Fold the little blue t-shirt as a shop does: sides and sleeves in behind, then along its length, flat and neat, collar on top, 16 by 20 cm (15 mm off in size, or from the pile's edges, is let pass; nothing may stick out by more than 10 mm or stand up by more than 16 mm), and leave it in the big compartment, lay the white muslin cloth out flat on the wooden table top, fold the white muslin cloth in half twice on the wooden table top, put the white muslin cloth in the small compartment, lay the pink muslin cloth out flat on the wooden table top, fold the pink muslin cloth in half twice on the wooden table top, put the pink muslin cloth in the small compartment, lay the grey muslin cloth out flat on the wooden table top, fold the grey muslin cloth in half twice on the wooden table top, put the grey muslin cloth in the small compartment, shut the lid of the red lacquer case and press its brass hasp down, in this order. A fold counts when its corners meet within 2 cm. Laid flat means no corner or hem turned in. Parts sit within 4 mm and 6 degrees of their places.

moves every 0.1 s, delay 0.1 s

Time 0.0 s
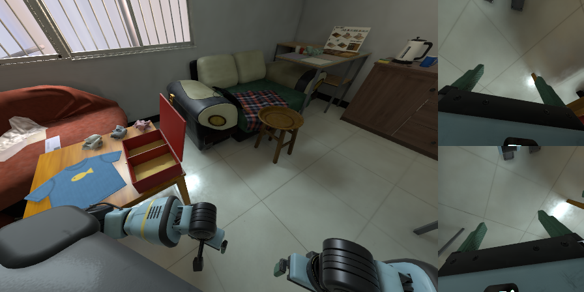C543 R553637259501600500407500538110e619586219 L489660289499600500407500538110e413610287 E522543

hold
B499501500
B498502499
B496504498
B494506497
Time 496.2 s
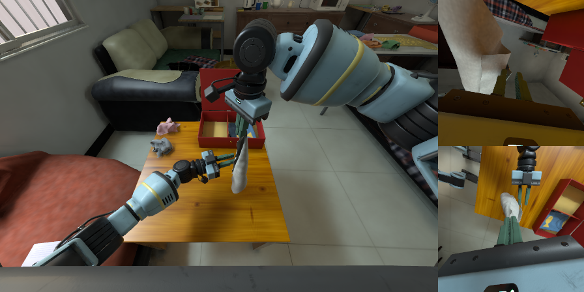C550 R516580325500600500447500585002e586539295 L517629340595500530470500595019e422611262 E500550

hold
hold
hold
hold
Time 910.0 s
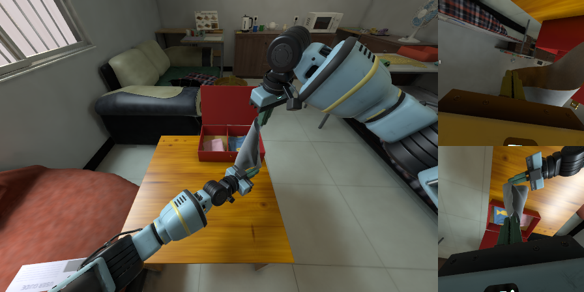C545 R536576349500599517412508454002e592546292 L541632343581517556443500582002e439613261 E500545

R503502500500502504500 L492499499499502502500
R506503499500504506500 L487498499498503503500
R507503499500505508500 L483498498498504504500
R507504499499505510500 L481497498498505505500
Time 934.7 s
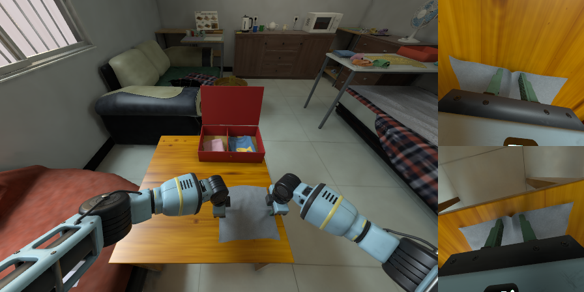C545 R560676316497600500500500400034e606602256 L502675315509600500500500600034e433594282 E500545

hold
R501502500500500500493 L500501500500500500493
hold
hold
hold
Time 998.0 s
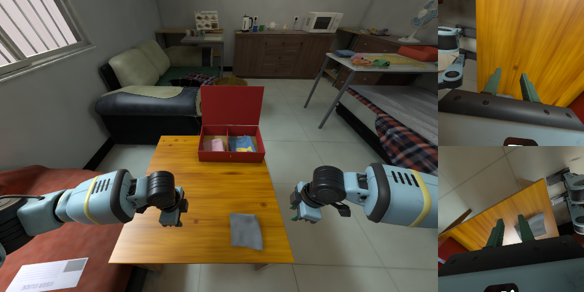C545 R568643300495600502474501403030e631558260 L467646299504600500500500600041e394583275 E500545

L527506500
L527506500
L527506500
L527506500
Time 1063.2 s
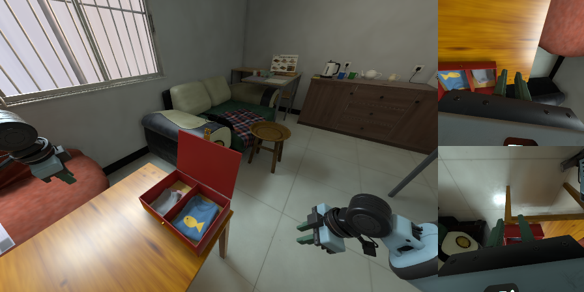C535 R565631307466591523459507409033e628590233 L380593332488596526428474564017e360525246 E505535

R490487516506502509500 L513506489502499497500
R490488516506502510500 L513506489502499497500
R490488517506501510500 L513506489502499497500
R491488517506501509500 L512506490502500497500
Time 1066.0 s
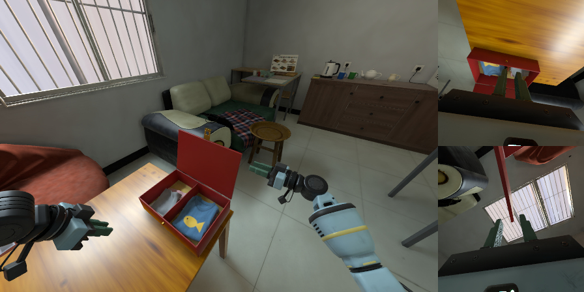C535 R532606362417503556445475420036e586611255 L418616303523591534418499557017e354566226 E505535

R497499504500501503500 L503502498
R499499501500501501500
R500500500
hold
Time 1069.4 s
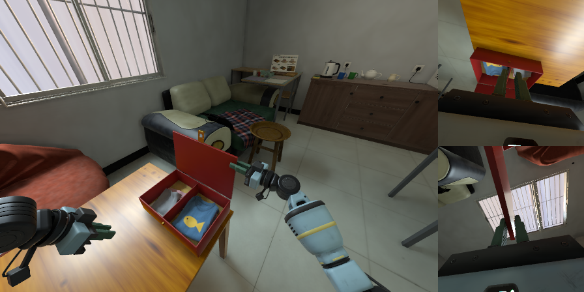C535 R512605361418503557443495418017e578613257 L419616303524591535418500557017e354566226 E505535

R493499489505499495500
R493500489505500495500
R493501490505500495500
R493501490505500495500e507501496
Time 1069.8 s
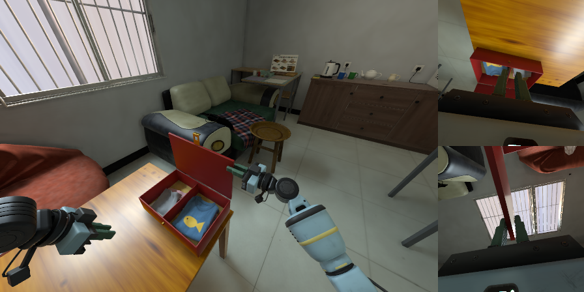C535 R509605357418506558443506418017e580614254 L419616303524591535418500557017e354566226 E505535

R492501489504500494500e508501496
R493502489504500494500e505502495
R493502490505500495500e503503495
R493503490505501495500
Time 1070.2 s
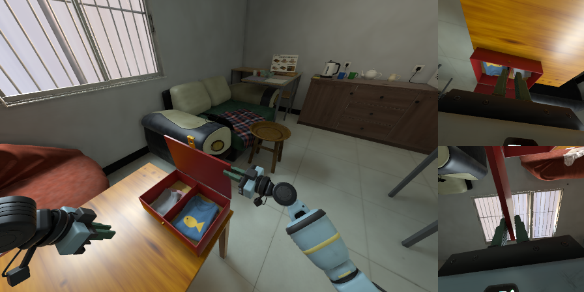C535 R506605352419509558444516419017e582615252 L419616303524591535418500557017e354566226 E505535

R492503490504501494500
R493503491504500494500
R493504490504500494500
R493504490505501494500
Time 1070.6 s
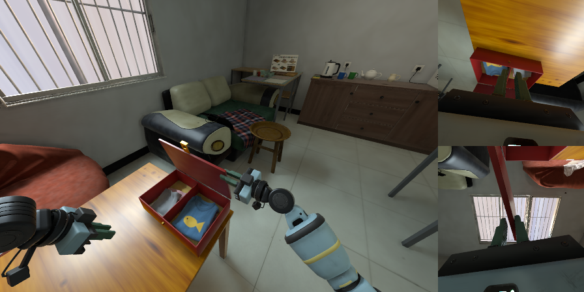C535 R502607348420512559445527421017e583616250 L419616303524591535418500557017e354566226 E505535

R493504490505501495500
R493504490504501495500
R493504491504501495500
R493505491505501495500
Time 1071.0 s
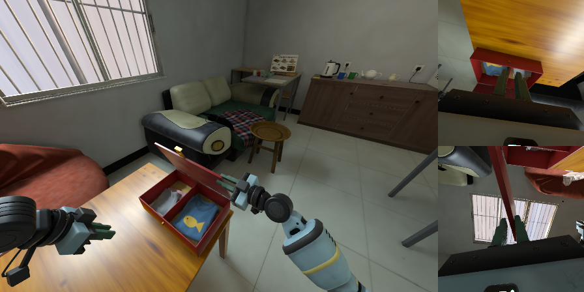C535 R499608343422514561447537424017e583618247 L419616303524591535418500557017e354566226 E505535

R494505491505501494500
R494505491504501494500
R494505492504500495500
R495504494503500497500
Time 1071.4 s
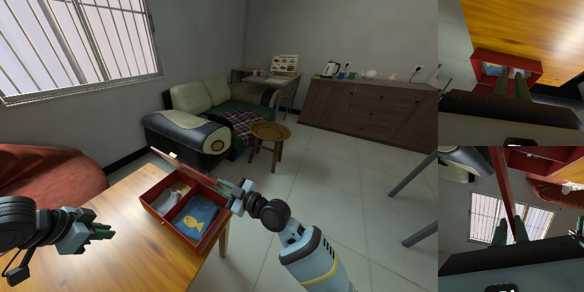C535 R496610339424516563449546427017e581620244 L419616303524591535418500557017e354566226 E505535

R497503496502501498500
hold
hold
R500500500
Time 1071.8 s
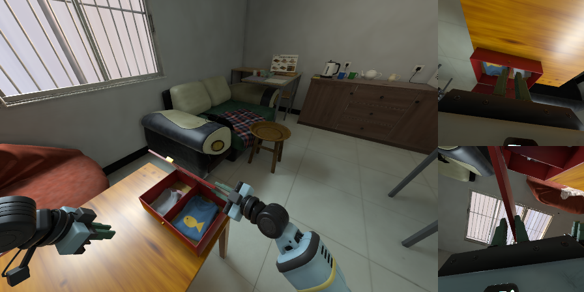C535 R495611338425517564450550429017e580621242 L419616303524591535418500557017e354566226 E505535

hold
hold
R499501498501500499500
R498502497502500498500
R496504494503501496500
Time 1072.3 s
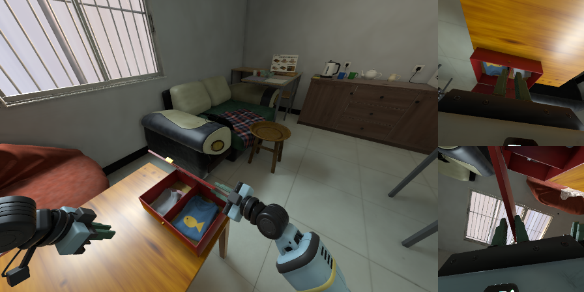C535 R495612337425517564451552430017e580622242 L419616303524591535418500557017e354566226 E505535

R495506493504501495500
R494507492504501495500
R494508492505501495500
R494508491505501495500
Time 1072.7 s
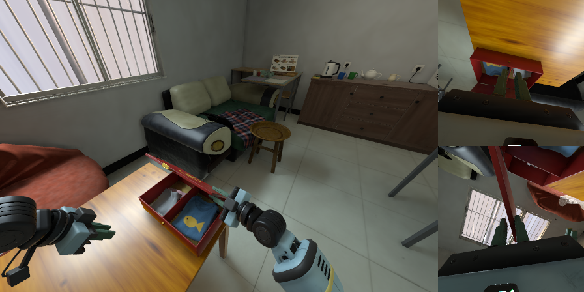C535 R492615334428518567454560434017e577624238 L419616303524591535418500557017e354566226 E505535

R494508492505502495500
R494508492505502495500
R494508492505501495500
R494509492505501495500
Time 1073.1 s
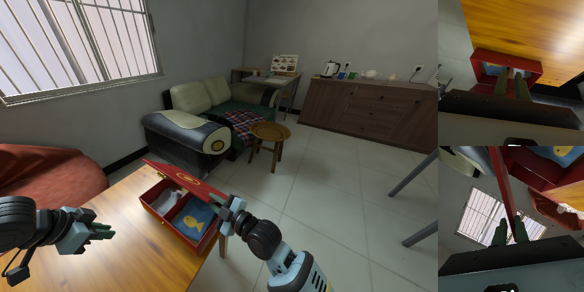C535 R490618330431519570458568440017e574626233 L419616303524591535418500557017e354566226 E505535

R495509492505501495500
R495510492505501495500
R495510493506501495500
R495511493506501495500
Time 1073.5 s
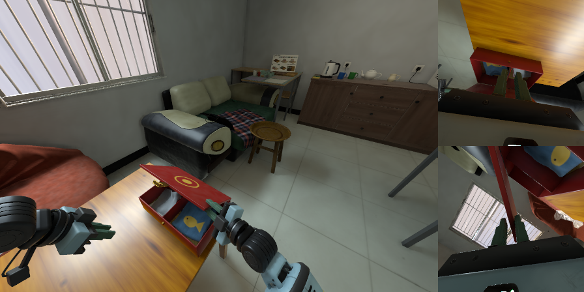C535 R487622326433518572463576447017e571628228 L419616303524591535418500557017e354566226 E505535

R495511494505502495500
R495511494505502495500
R496510494506501495500
R496510494506501496500
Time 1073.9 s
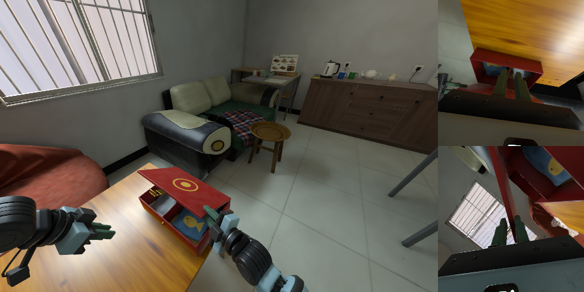C535 R485627323436517575468583454017e568630223 L419616303524591535418500557017e354566226 E505535

R496511494505502496500
R496512494505502495500
R496511495506501495500
R496511496506501495500
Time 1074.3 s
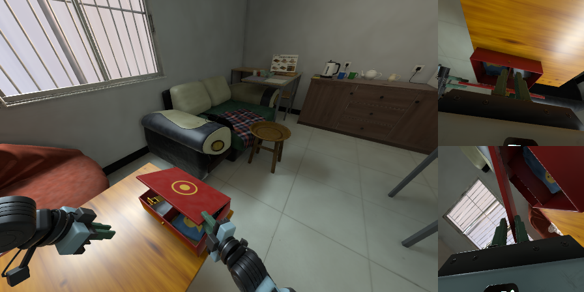C535 R484632321438515577474589462017e565631218 L419616303524591535418500557017e354566226 E505535

R496511496505502496500
R497512496505502496500
R497513496506501495500
R498513496506501495500
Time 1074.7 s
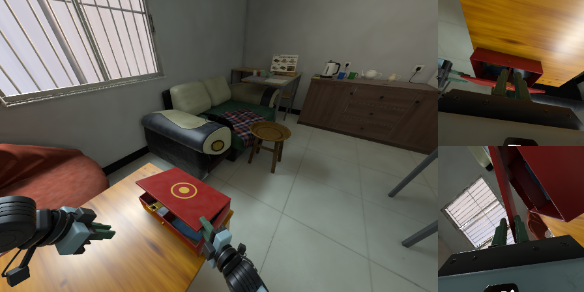C535 R482637319441512580480593470017e561631214 L419616303524591535418500557017e354566226 E505535

R498512496506501496500
R498513496506500496500
R498513497506500496500
R498513497506500496500
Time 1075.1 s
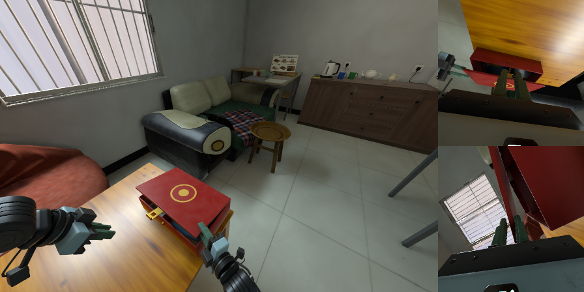C535 R481643317442509581486597479017e559631212 L419616303524591535418500557017e354566226 E505535

R498513498506500496500
R499512498506500496500
R500511498505501496500
R500509499504501497500
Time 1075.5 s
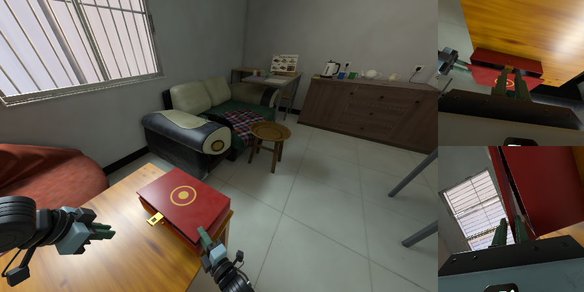C535 R480649316442505582492599488017e556631210 L419616303524591535418500557017e354566226 E505535

R499506499503500498500
hold
hold
hold
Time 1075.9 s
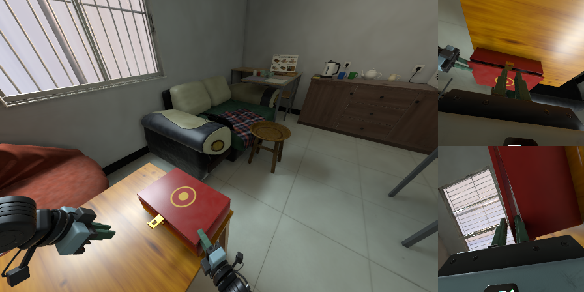C535 R480650316442504582494599491017e555631210 L419616303524591535418500557017e354566226 E505535

R501500499
R501500498
R502500497
R503500496
R504500494
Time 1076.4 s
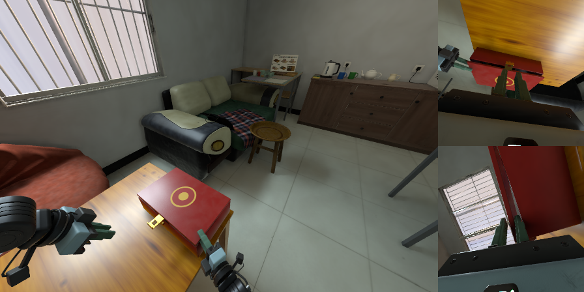C535 R481650315443504582494599491017e556631209 L419616303524591535418500557017e354566226 E505535

R505501494
R504500494
R504499494
R504499494
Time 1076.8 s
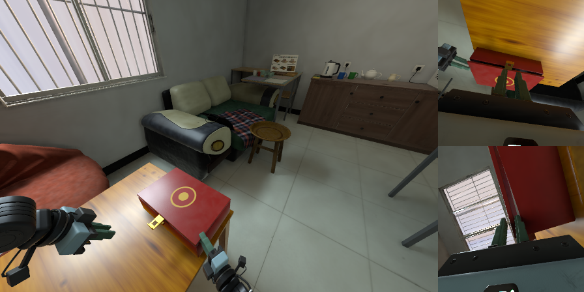C535 R482650312443504582494599491017e557632206 L419616303524591535418500557017e354566226 E505535

R504500494
R504500494
R504499495
R503500496
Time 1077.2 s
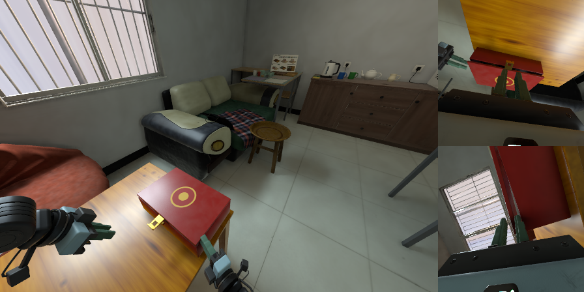C535 R484650310442504582494599491017e559632204 L419616303524591535418500557017e354566226 E505535

R502500497
hold
hold
hold
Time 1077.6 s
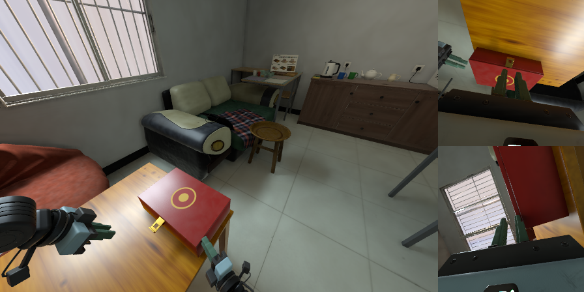C535 R485650309443504582494599491017e560632203 L419616303524591535418500557017e354566226 E505535

R500500500 L501502501e499494503
R500498500500500499500 L502504503e499491506
R500496500499500497500 L504506506e499495508
R500495500499499497497 L506508508501500499500e501501509
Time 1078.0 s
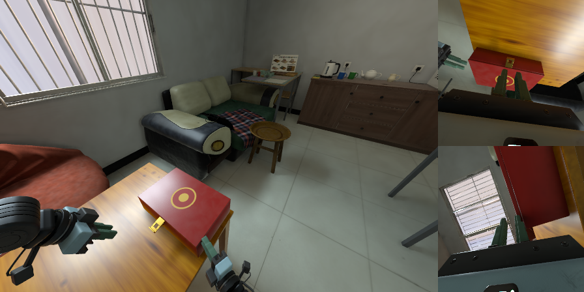C535 R485649309443506582496599490017e560632203 L420618304524591535418500557017e354564229 E505535

R500495500499499497500 L506510508e503509508
R499494500499500496500 L506510508
R499494500499500496500 L506510509501500500500
R499495500499499497500 L507510508
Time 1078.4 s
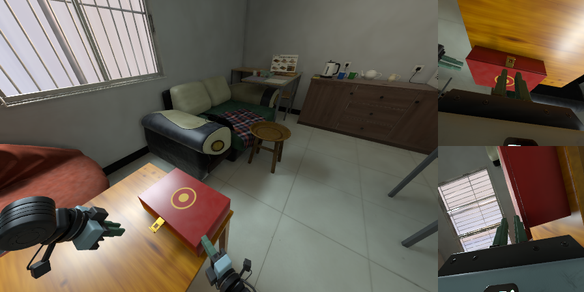C535 R485647309443510581501599488014e562632203 L423623308525590536418500557017e357572232 E505535

R500496501499499497500 L507510508501500499500
R500497501499500496500 L507510509
R499497501499500496500 L506511509
R498498501499499496497 L505511509501500500500
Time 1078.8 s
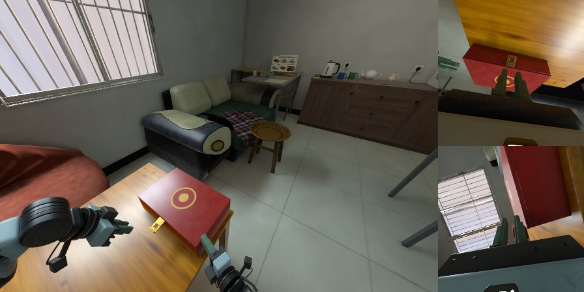C535 R485646310443514581507599487014e563632205 L426627312526590536418500557017e360581234 E505535

R499499502498499496500 L506510508
R499499502497500497497 L506510508
R497500503496500497500 L506510509501499499500
R495501504495500496500 L506511510
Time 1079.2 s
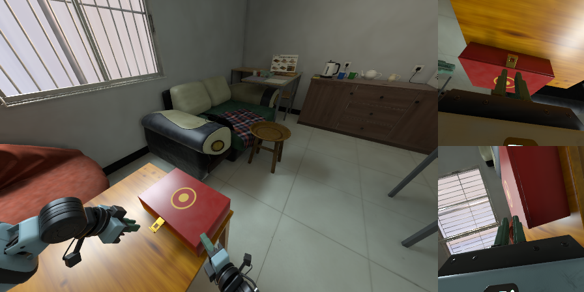C535 R484645311443521580512598483010e564632208 L428632315526589537418500557017e364587236 E505535

R494501506495500496500e495501510 L507511510501500500500
R494501508495500497500e493500511 L506511510501500500500
R493501509495500497503 L506510510
R492502509495500497497 L506510509
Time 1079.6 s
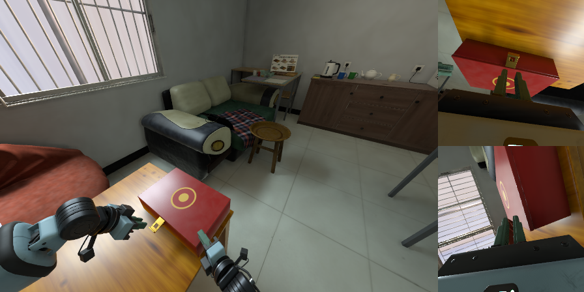C535 R481646314445530578517595475011e561631213 L431637320527588538418500557017e368593239 E505535

R492502509495499496500 L506510509501500499500
R493502508495499496500 L506511508
R493503508495500496500 L505512508
R494503507495500497495 L504512507501500500500
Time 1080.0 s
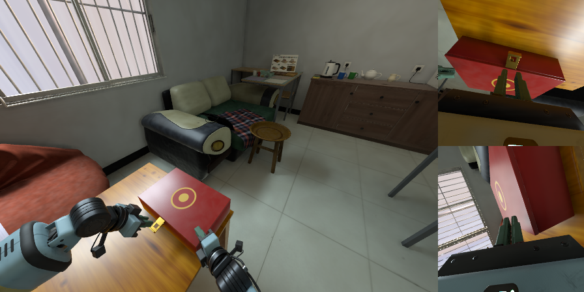C535 R478647318447539575522592469005e558631219 L434642323527588539418500557017e372597241 E505535

R495504506496500497500 L504512505
R496506505497500497500 L503512503501500499500
R497508504 L502512503
R498509503 L501513502501500499500
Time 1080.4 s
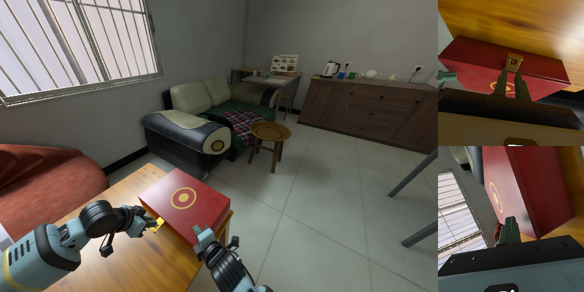C535 R476649320448544573526590464000e556630223 L435647325528587540418501557017e374600241 E505535

R499510502 L501510502
R500507501 L500507500501500500500
R500505501 L500504500
hold
